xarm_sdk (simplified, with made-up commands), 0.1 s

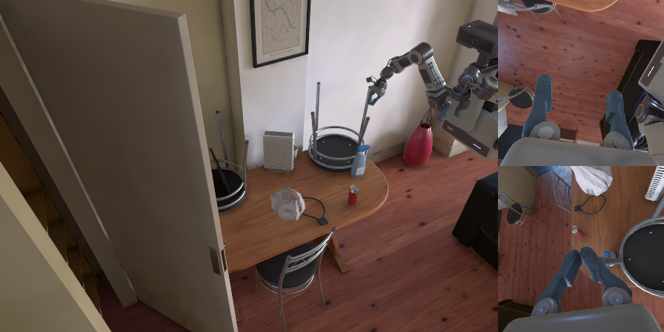R 274 -453 1235, 66 28 -69, 18 -96 -21, 0. L 355 75 1490, 5 -10 -99, -100 3 -5, 72. Base. Camera 1563 914 2388, -28 -70 -66, -91 41 -6
right.set_servo_cartesian([273.6, -453.0, 1234.6, -162.8, -43.5, -1.3])
right.set_gripper_position(0)
left.set_servo_cartesian([355.5, 75.3, 1490.3, -176.9, -5.9, -91.9])
left.set_gripper_position(850)
base.move(0.0, 0.0, 0.0)

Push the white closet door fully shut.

right.set_servo_cartesian([274.3, -452.6, 1234.7, -162.8, -43.5, -1.4])
left.set_servo_cartesian([355.9, 75.6, 1490.5, -176.9, -5.9, -91.9])
base.move(12.3, 4.9, -0.1)
